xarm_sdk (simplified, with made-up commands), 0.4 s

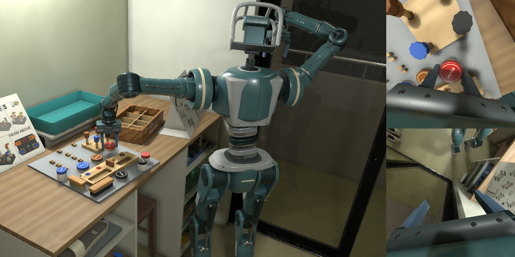R 318 -267 472, 0 0 -100, 0 100 0, 110. L 185 589 67, 0 0 -100, 1 -100 0, 52. Base. Camera -1299 623 869, 87 -26 -43, -25 -97 7
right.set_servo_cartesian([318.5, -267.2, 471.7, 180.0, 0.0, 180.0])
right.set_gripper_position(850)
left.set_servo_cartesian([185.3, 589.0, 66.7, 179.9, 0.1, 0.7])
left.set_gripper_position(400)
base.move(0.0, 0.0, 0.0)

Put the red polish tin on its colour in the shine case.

right.set_servo_cartesian([318.6, -267.5, 471.6, 179.9, 0.1, 180.0])
left.set_servo_cartesian([245.1, 547.1, 122.4, 179.8, 0.2, 0.7])
left.set_gripper_position(323)
